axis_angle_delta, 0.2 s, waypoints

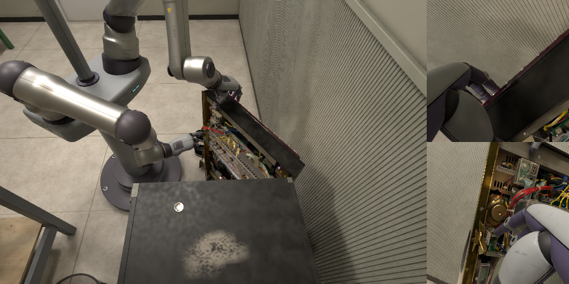R 409 87 573, 13 69 -71, 69 45 56, 86, tips 27 -35 124, 28 108 139, 5 27 83, -11 24 77. L 514 164 793, -12 7 -99, -43 -90 -2, 75, tips 16 -10 136, 27 -105 138, 5 -100 138, -16 -101 134. Camera 761 -417 1420, -26 51 -82, 88 47 1

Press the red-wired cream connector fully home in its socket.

right position: 0.2 0.7 -0.3; rotation: -0.51 -0.18 0.84 0.4; gripper: 8.9; thumb: 0.0 0.0 0.0; index: 0.1 0.5 -0.2; middle: 0.0 0.0 0.0; ring: 0.0 0.0 0.0
left position: -0.2 -0.2 0.0; rotation: -0.76 0.26 0.59 1.1; gripper: 6.1; thumb: 0.1 -2.4 -0.2; index: -0.2 2.3 0.1; middle: 0.0 1.2 -0.1; ring: 0.0 0.7 0.0
